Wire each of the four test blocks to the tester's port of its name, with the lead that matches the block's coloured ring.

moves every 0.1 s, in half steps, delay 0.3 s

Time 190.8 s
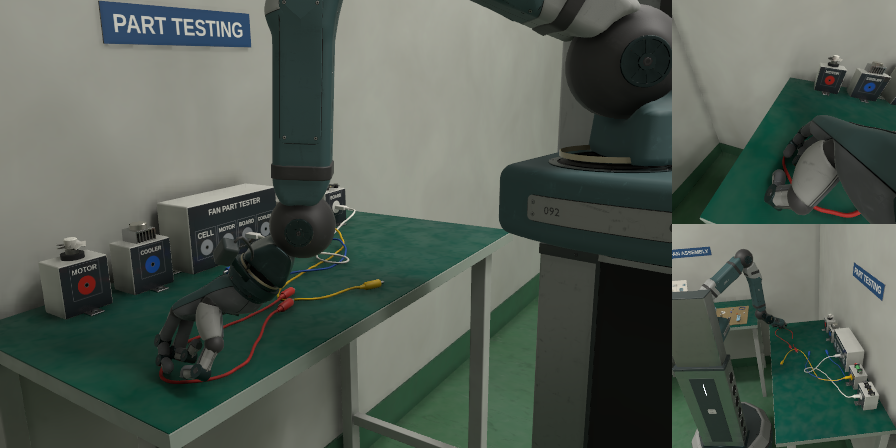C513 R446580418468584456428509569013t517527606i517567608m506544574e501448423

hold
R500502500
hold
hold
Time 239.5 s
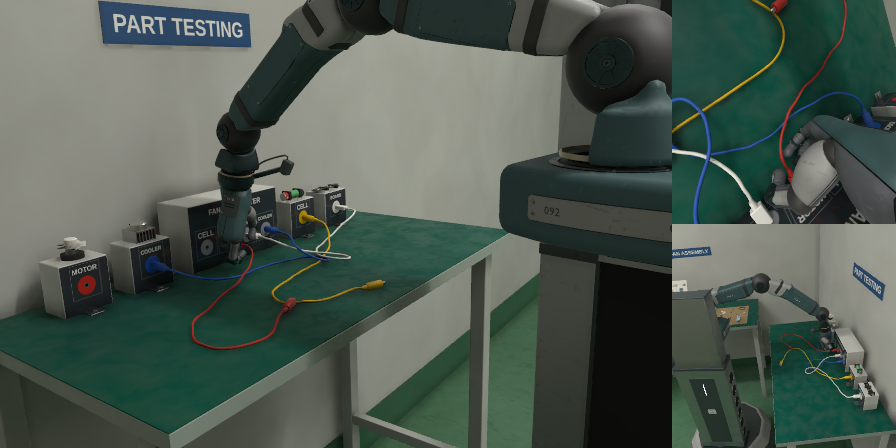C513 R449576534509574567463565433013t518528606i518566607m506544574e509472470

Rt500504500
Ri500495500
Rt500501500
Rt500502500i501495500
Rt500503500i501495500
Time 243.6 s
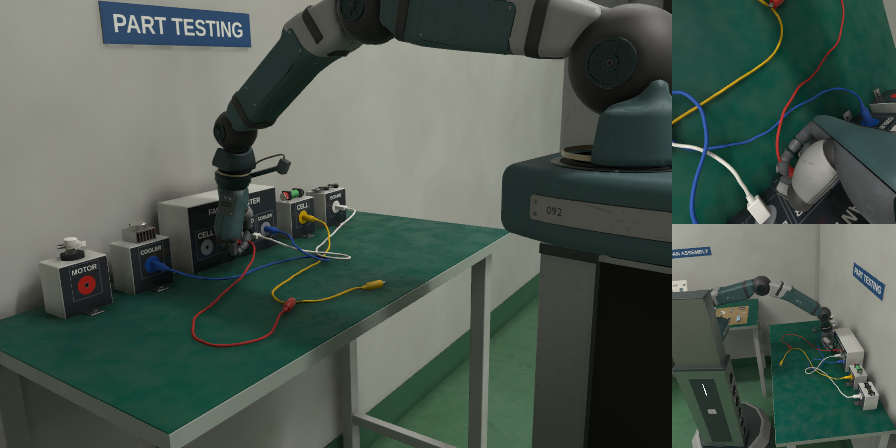C513 R448576535509574566463564433000t518540605i520549606m507545563e508476471

hold
hold
hold
R493500507t502517489i503486489m500500501
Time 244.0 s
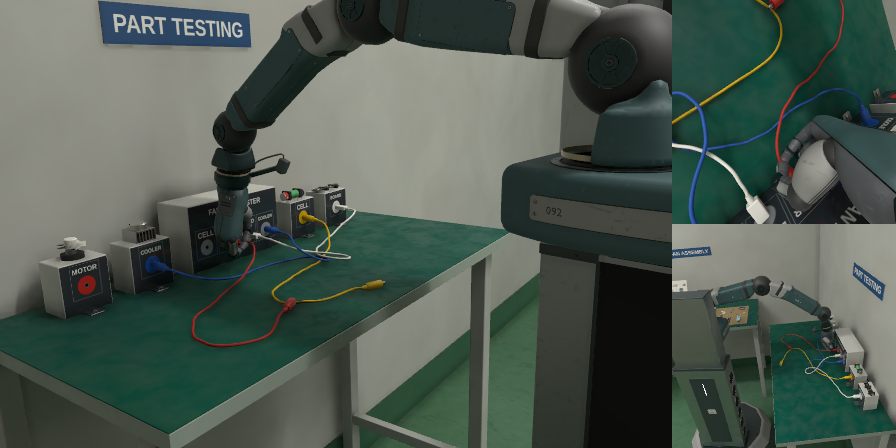C513 R448576535509574566463565433000t518540605i520549606m507545563e508475471

R496500504t501506497i501497496m500500502
R497500503t499494501i498512501m500500506
Rt499488503i497517502m500499506
Rt499486504i497518503m500500506
Rt499490502i498512501m500500504
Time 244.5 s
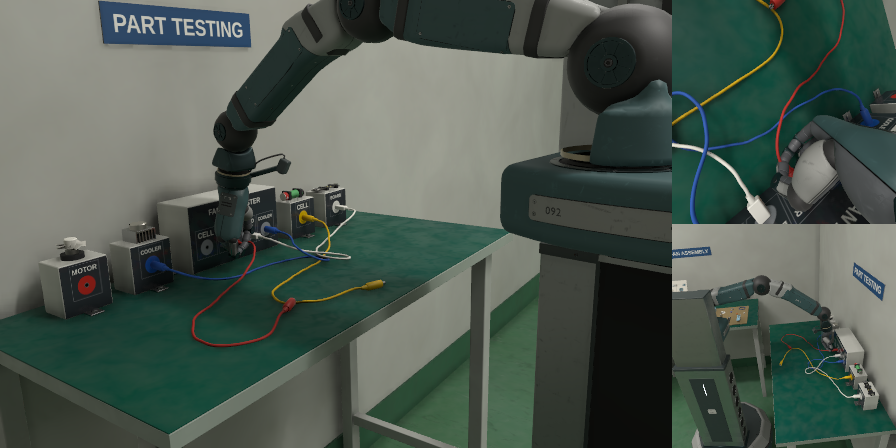C513 R448576535509574567463565433000t518540605i520549605m507545564e508474471

Rt500497499i500503500m500499505
R501498499i500499500
Rt500501499
hold
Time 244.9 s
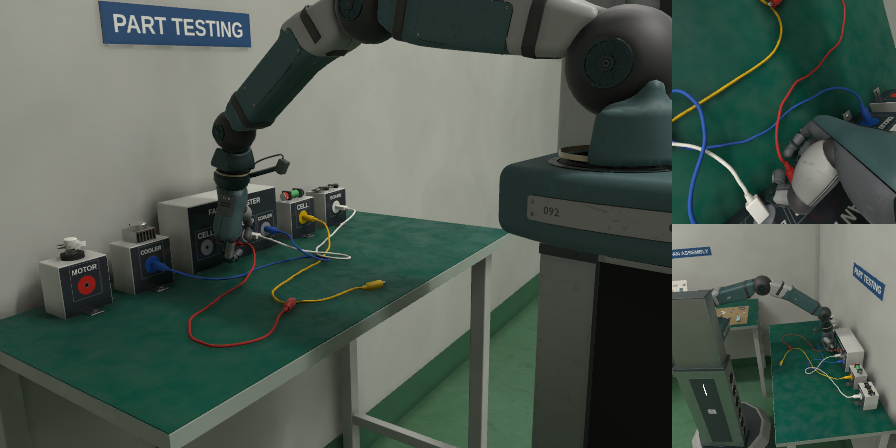C513 R447576536509574567463565433015t517527608i517568608m507544571e508475471

hold
R498482484500498500500t500496500i500504500
R501462467
R515442448500500503500
R531434435501506507500
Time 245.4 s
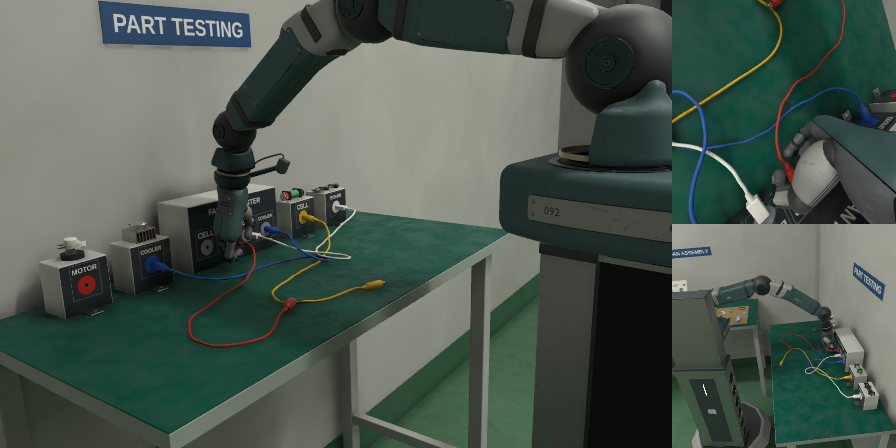C513 R448576535509574566463565433013t517527606i517567608m507543574e508473470

R539446420503522517500
R542464409504540527500
R542480406505546535500
R540490408502546541500
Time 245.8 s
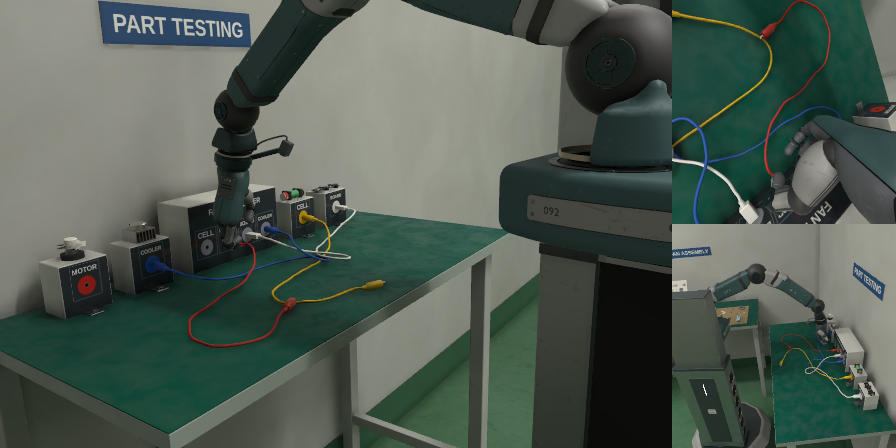C513 R452563523508573567458564435018t517524606i517570608m507543574e514452461

R539498409499544544500
R539504409495540545500
R540518411490538544500
R539534412486536543500
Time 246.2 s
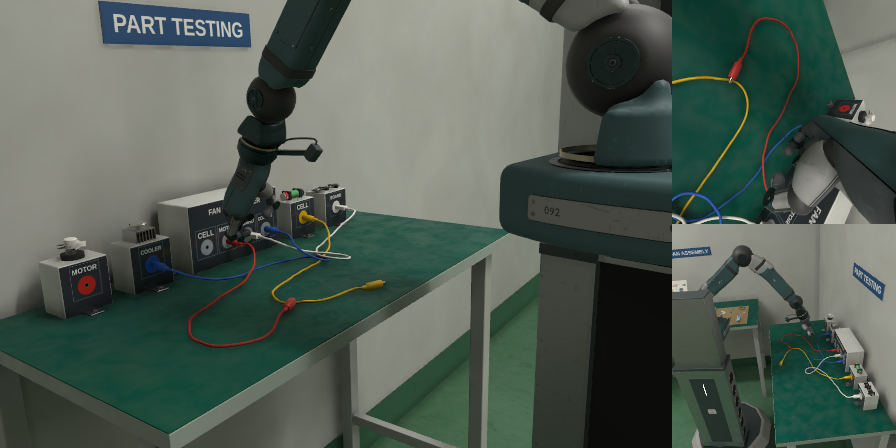C513 R461559503509574566423548457018t517524606i517570608m507543574e522435450

R535548425483530534500
R528554438485522524500
R519548455487514516500
R514536469490510510500
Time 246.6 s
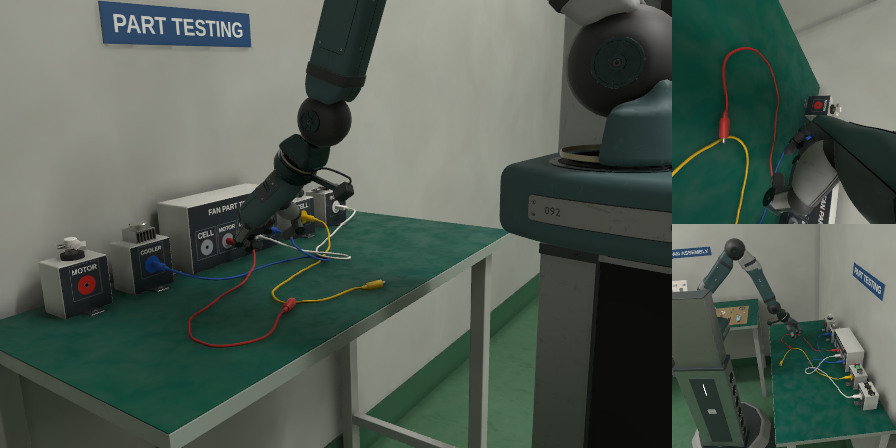C513 R470565484502581558403517480018t517524606i517570608m507543574e522433446

R508522480493506507500
R504510490
R501504496
hold
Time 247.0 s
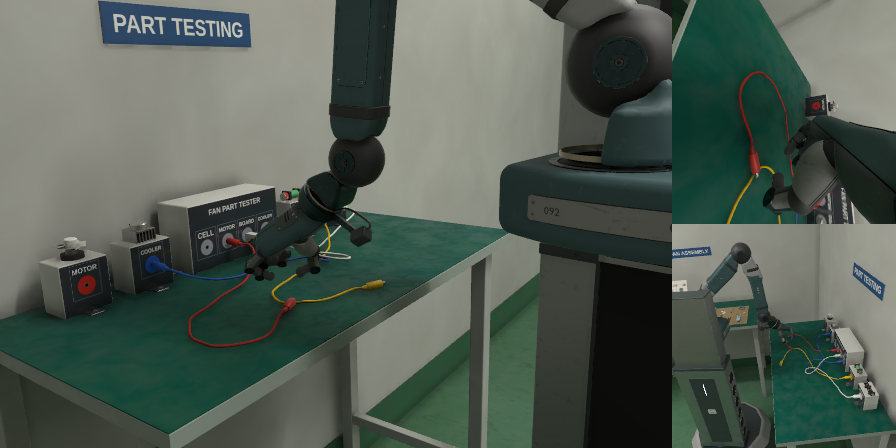C513 R474574475498586551401504490018t517524606i517570608m507543574e516439447

hold
R499524504500502500500t500504500i500496500
R497548506t500505499i500495498m500500499
R497548506t500503500i500497500m499500500
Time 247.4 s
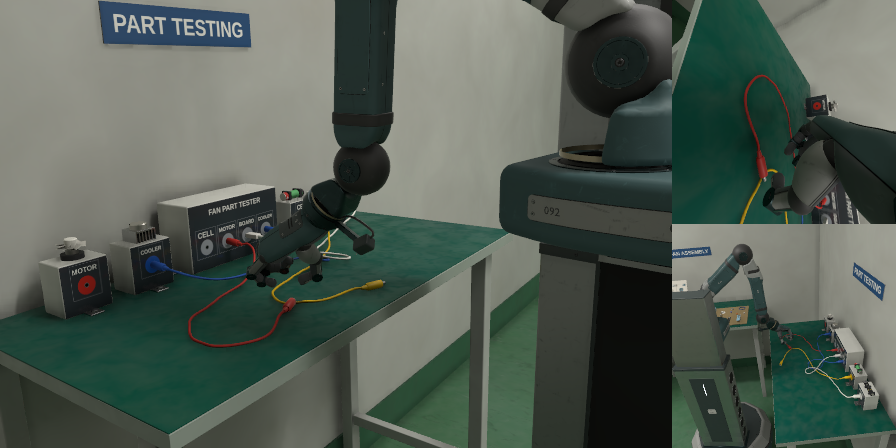C513 R474575474498586550401503490018t517524606i517570608m507543574e515439447

R499534504t500506498i501494498m500500499
R501522501t500500501i500500501m500500501
R500516500t500504498i501494498m500500499
Rt500498501i500502501m500501501
